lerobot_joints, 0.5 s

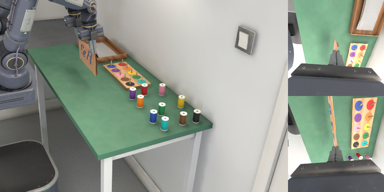R joints 1 14 15 108 -30 59 -62, 431 -194 967, 13 -1 -99, 99 0 13, 2. L joints -32 30 5 97 -27 61 -40, 431 5 968, 14 0 -99, 99 0 14, 2. Torso joints 457. Base. Camera -158 -1697 1617, 44 76 -48, 88 -48 6
{"right_j1.pos": 1.0, "right_j2.pos": 14.1, "right_j3.pos": 14.9, "right_j4.pos": 107.6, "right_j5.pos": -29.7, "right_j6.pos": 59.2, "right_j7.pos": -62.2, "right_grip.pos": 2, "left_j1.pos": -32.0, "left_j2.pos": 30.3, "left_j3.pos": 5.4, "left_j4.pos": 97.0, "left_j5.pos": -27.0, "left_j6.pos": 61.4, "left_j7.pos": -39.8, "left_grip.pos": 2, "t1.pos": 457.0, "forward.pos": 0.0, "left.pos": 0.0, "turn_left.pos": 0.0}

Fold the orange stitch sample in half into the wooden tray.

{"right_j1.pos": -11.3, "right_j2.pos": 23.8, "right_j3.pos": 17.0, "right_j4.pos": 101.9, "right_j5.pos": -35.9, "right_j6.pos": 58.7, "right_j7.pos": -45.0, "right_grip.pos": 2, "left_j1.pos": -21.8, "left_j2.pos": 22.2, "left_j3.pos": 2.4, "left_j4.pos": 102.5, "left_j5.pos": -29.6, "left_j6.pos": 55.7, "left_j7.pos": -51.3, "left_grip.pos": 2, "t1.pos": 457.0, "forward.pos": 0.0, "left.pos": 0.0, "turn_left.pos": 0.0}
